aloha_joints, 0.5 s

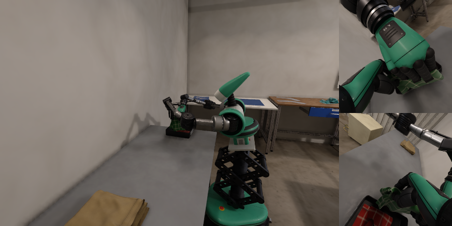R joints 96 33 -65 95 106 -78 -31, 491 4 181, -1 3 -100, -4 100 3, 0, tips 15 43 122, 19 59 125, 4 58 125, -12 55 122, -27 55 110. L joints 105 25 -76 71 112 -76 -42, 585 4 181, 1 -1 -100, -3 100 -1, 0, tips 16 -46 121, 22 -61 125, 4 -61 124, -12 -56 122, -27 -58 109. Torso joints 168. Base. Camera 23 1377 681, 38 -88 -29, -92 -40 -1
[1.836, 0.434, -1.335, 1.232, 1.953, -1.325, -0.741, 0.00, 0.016, -0.046, 0.121, 0.022, -0.061, 0.125, 0.004, -0.061, 0.124, -0.012, -0.056, 0.122, -0.027, -0.058, 0.109, 1.668, 0.569, -1.136, 1.657, 1.841, -1.365, -0.533, 0.00, 0.015, 0.043, 0.122, 0.019, 0.059, 0.125, 0.004, 0.058, 0.125, -0.012, 0.055, 0.122, -0.027, 0.055, 0.110, 0.168, 0.000, 0.000, 0.000]

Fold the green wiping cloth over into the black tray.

[1.813, 0.363, -1.352, 1.205, 1.922, -1.275, -0.721, 0.00, 0.019, -0.068, 0.110, 0.020, -0.044, 0.119, 0.004, -0.053, 0.121, -0.012, -0.056, 0.122, -0.027, -0.059, 0.109, 1.610, 0.661, -1.119, 1.706, 1.848, -1.366, -0.590, 0.00, 0.019, 0.068, 0.109, 0.020, 0.040, 0.117, 0.005, 0.050, 0.121, -0.013, 0.054, 0.122, -0.027, 0.055, 0.110, 0.167, 0.000, 0.000, 0.000]
